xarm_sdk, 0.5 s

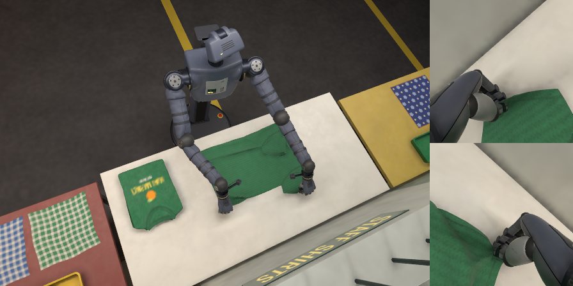R 738 -84 16, -1 0 -100, 99 12 -1, 0, tips 15 36 125, 21 50 125, 3 49 125, -12 47 122, -28 49 109. L 762 388 17, -1 0 -100, -99 -12 1, 0, tips 13 -40 124, 20 -50 125, 4 -50 125, -12 -47 122, -27 -49 109. Base. Camera 865 -364 1584, -31 19 -93, 27 96 11
right.set_servo_cartesian([738.0, -84.1, 16.2, -179.4, 0.0, 96.7])
right.set_gripper_position(0)
right.move_thumb(14.6, 35.7, 124.8)
right.move_index(21.5, 49.7, 125.5)
right.move_middle(3.4, 49.2, 125.5)
right.move_ring(-12.5, 46.6, 122.0)
right.move_little(-27.9, 49.3, 109.2)
left.set_servo_cartesian([762.4, 388.0, 17.1, 179.3, 0.2, -83.2])
left.set_gripper_position(0)
left.move_thumb(13.2, -40.4, 124.0)
left.move_index(20.4, -50.0, 125.5)
left.move_middle(3.8, -49.9, 125.4)
left.move_ring(-12.4, -46.9, 121.8)
left.move_little(-27.0, -49.2, 109.1)
base.move(0.0, 0.0, 0.0)

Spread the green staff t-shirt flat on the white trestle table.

right.set_servo_cartesian([727.1, -86.0, 34.2, -179.3, 0.1, 96.7])
right.set_gripper_position(3)
right.move_thumb(19.5, 73.6, 105.8)
right.move_index(18.5, 29.0, 115.5)
right.move_middle(4.9, 39.1, 120.0)
right.move_ring(-12.5, 46.4, 121.9)
right.move_little(-27.9, 49.2, 109.2)
left.set_servo_cartesian([741.1, 385.1, 54.4, 179.3, 0.2, -83.1])
left.move_thumb(19.9, -74.6, 105.6)
left.move_index(19.3, -30.5, 116.1)
left.move_middle(4.9, -39.8, 119.6)
left.move_ring(-12.4, -46.4, 121.8)
base.move(0.1, 0.0, 0.0)
